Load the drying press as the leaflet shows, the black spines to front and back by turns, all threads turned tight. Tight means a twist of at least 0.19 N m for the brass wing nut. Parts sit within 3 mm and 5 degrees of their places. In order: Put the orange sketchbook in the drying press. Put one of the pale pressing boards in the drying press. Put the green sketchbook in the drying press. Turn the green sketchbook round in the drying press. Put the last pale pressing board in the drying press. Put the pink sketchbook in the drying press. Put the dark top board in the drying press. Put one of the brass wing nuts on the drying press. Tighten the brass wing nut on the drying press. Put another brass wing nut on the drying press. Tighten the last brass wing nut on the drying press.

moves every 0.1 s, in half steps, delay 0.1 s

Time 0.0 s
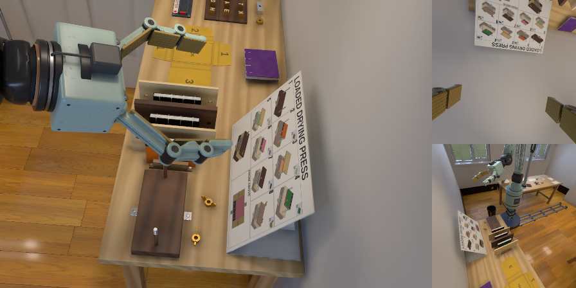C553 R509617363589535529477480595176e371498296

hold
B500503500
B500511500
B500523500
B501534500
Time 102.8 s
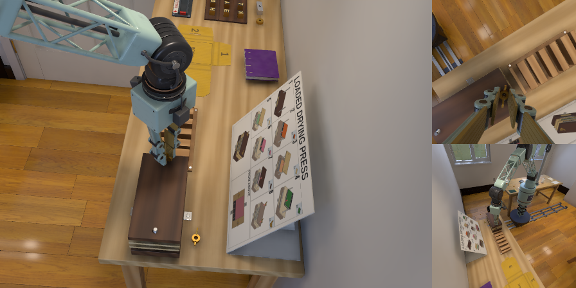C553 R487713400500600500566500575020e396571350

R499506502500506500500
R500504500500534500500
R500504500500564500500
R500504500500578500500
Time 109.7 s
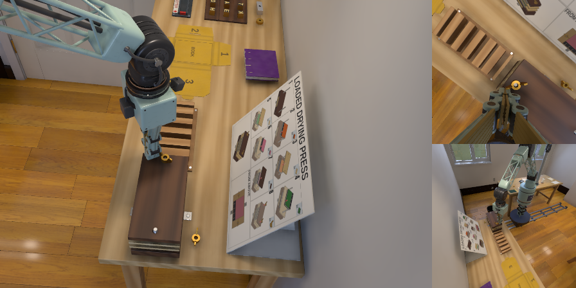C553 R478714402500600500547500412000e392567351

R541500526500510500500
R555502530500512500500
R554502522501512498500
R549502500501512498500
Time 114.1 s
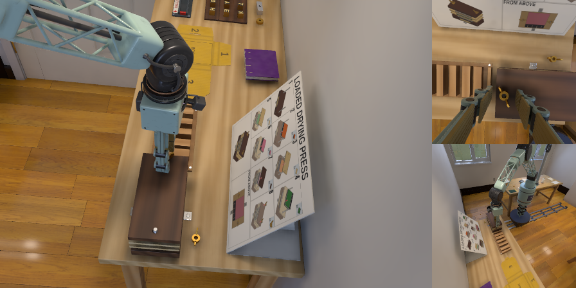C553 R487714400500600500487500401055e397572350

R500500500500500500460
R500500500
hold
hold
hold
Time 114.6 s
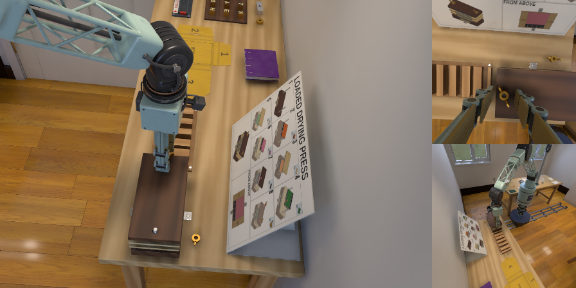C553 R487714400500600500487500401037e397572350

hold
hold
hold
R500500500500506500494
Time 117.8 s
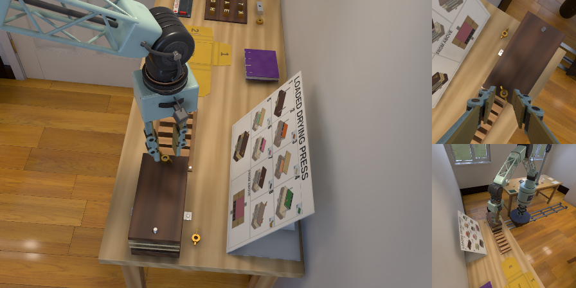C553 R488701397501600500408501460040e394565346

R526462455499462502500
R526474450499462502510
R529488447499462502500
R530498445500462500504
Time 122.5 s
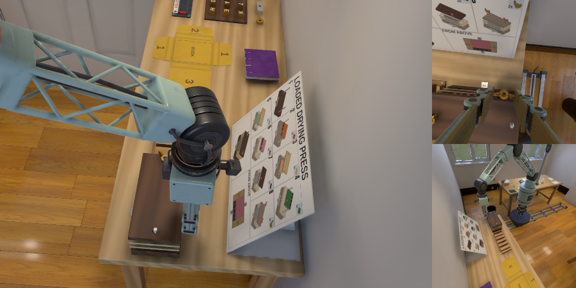C553 R502707357501600500492500400047e402563324

R431468478498494503500
R428504479498494503500
R441536484
R460546489500496504500
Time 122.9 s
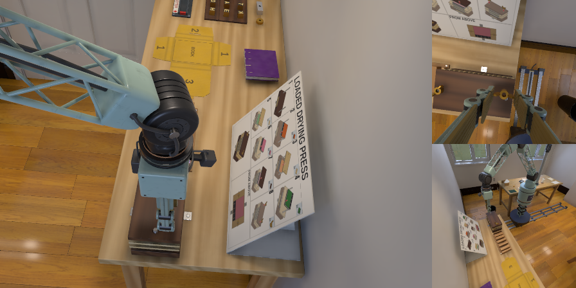C553 R487703352501600500496500400047e393552322

R482540495
R495522497
R498506499
R500502500
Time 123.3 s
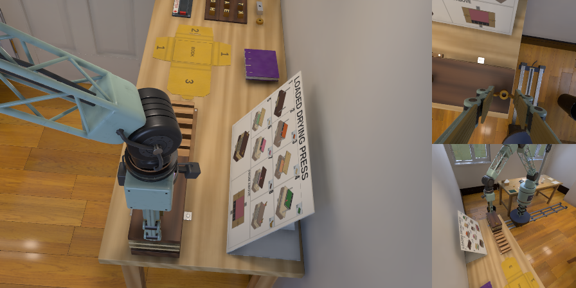C553 R485709351499600500498500400047e395554322

hold
R500500500
hold
R500504500
R500508500
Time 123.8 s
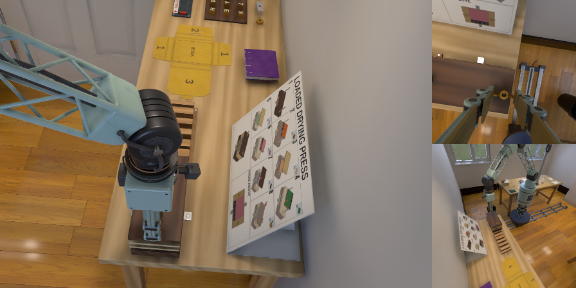C553 R484709351500600500498500400047e395554322

R500512500
R500512500
R500510500
R500508500501506498500
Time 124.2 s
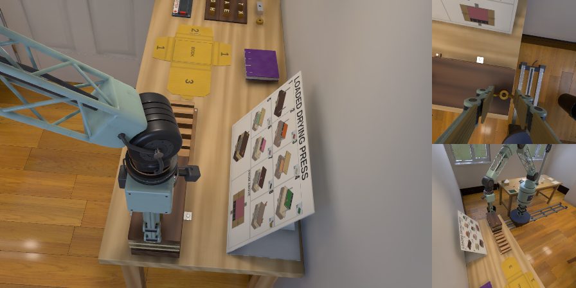C553 R484712351499600500498500400047e396555322

R500504500501536498500
R500504500500566500500
R500504500499580502500
R500504500500584500500
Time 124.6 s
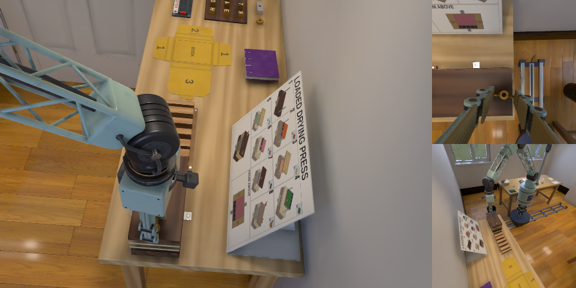C553 R484712351500600500465500406047e396555322

R500504500500584500500
R500504500500584500500
R498504499500584500500
R498502499500574500500
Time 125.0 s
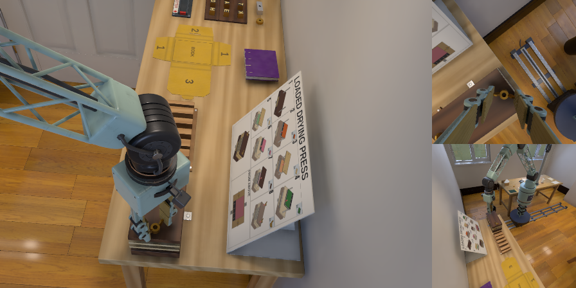C553 R484712351500600500417500444047e396555322

R498498499500542500500
R498494499500514500500
hold
hold
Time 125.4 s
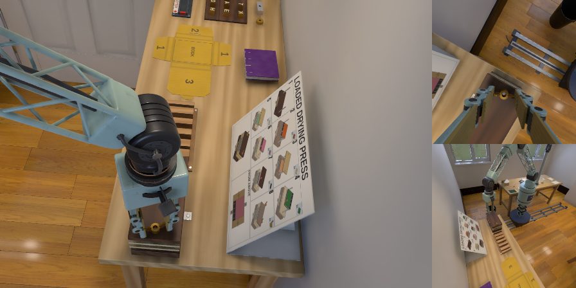C553 R484712351500600500405500468047e396555322

R498494499500500500510
hold
hold
hold
R500498500
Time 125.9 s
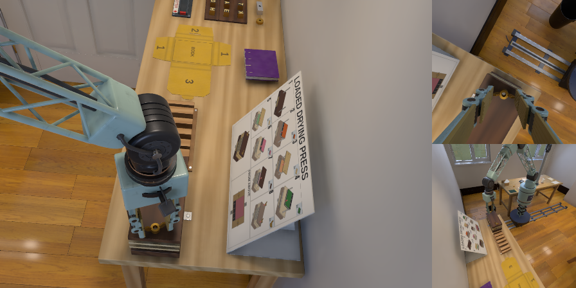C553 R484711351500600500405500468057e395554322

hold
R500498500
R500492500
R500484500
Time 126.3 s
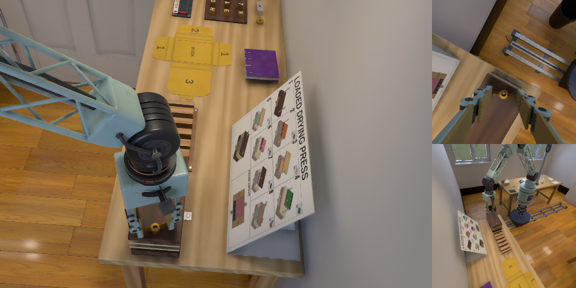C553 R484710351500600500405500468057e395554322

R500476500
R500476500500500500460
R501486498500500500460
R503496492499500502460
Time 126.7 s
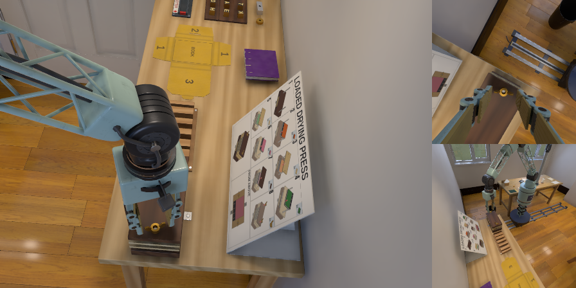C553 R484706351501600500405500468051e393552321

R504502486499500502460
R506504483502500501463
R507506481
R507506481
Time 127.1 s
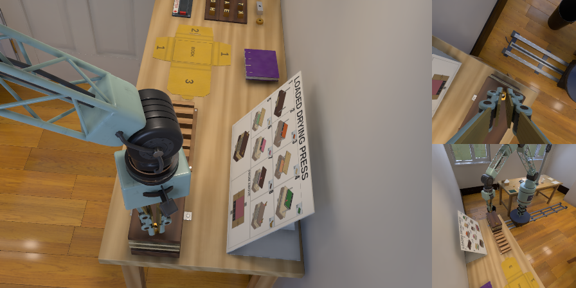C553 R485707348500600500405500468000e395553319

R506508483
R505510484
R504518490
R500524496
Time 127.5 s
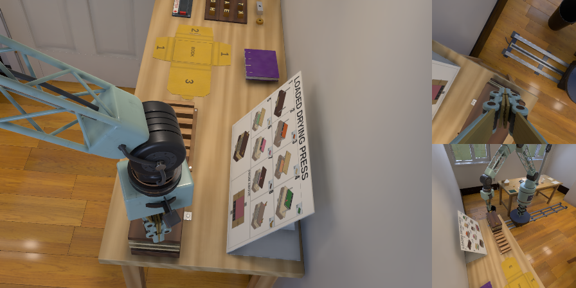C553 R487709344499600501405500468000e396554318

R500524500498500499500
R494518498
R472508496
R456502498500498500500
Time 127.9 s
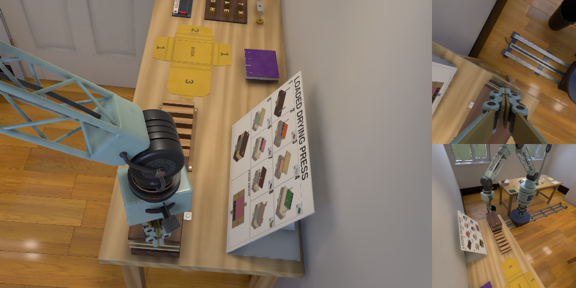C553 R484714344500600500405500468000e396554318

R462498523
R474502545500498500500
R481502557499498502500
R490498553
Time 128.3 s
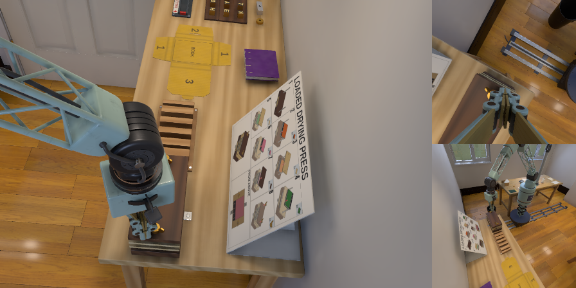C553 R477713351500600500406500467000e393552323

R517500544500498500500
R540502530502496501500
R552504519
R553502505502498501500
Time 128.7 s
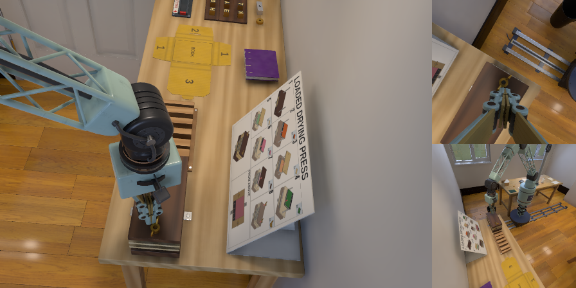C553 R484713358499600499406499465000e396557327

R542502479501498498500
R529500457502498497500
R521500445502496497500
R513500442
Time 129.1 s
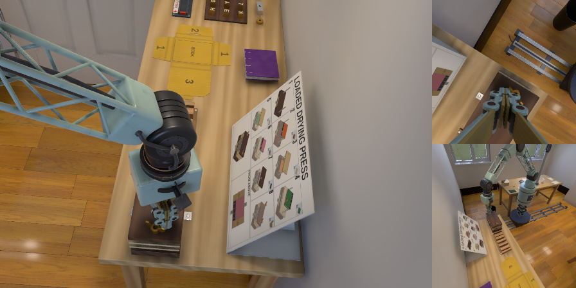C553 R491713352499600500407500463000e400560322

R487500454
R460500466498498499500
R446500478
R446500492499498502500
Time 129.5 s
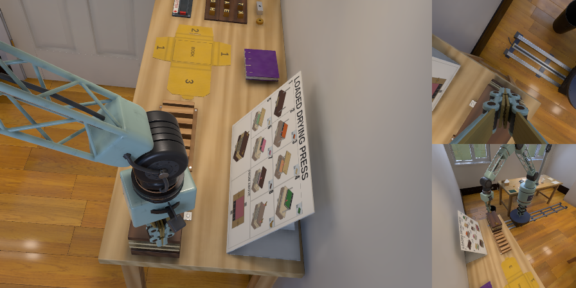C553 R485714344500600500407501462000e397555318

R458500521499496502500
R471500546
R477502556
R488500554499498502500
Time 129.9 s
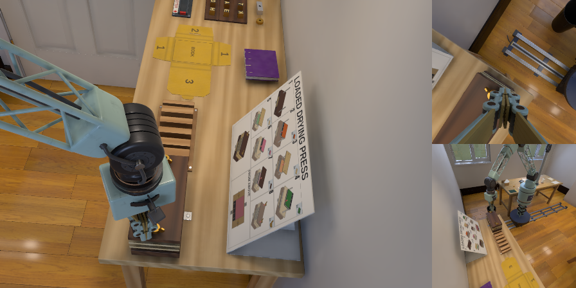C553 R478714351500600500408500461000e393552322

R513500546
R540502534502498501500
R552502523502496501500
R553502510
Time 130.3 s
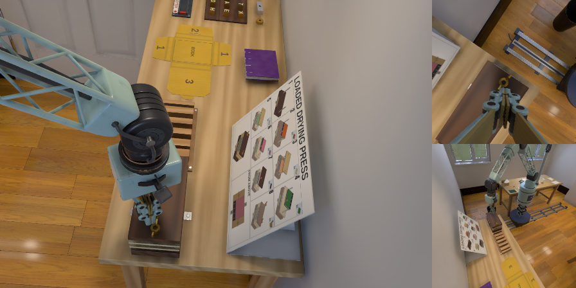C553 R483714358499600499409499459000e396557327

R542502482
R532502456501498498500
R525500445
R522502450501498498500
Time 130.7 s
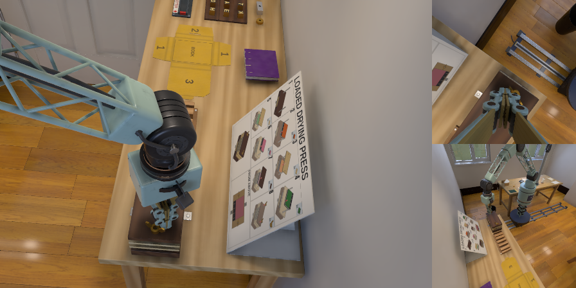C553 R491714352499600500409499457000e400561323

R512502470
hold
hold
hold
